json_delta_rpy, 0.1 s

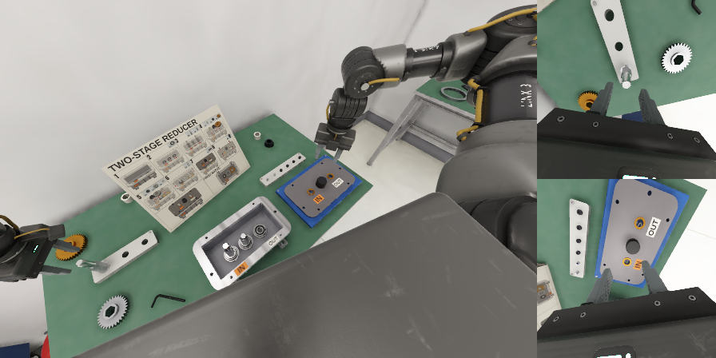R 431 -380 187, 0 0 -100, -68 -73 0, 52. L 410 434 146, 0 0 -100, -98 22 0, 46. Base. Camera 116 -27 666, 53 -22 -82, -38 -92 0

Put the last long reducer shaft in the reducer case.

{"left": {"position": {"x": 0.0, "y": 0.0, "z": -5.0}}}
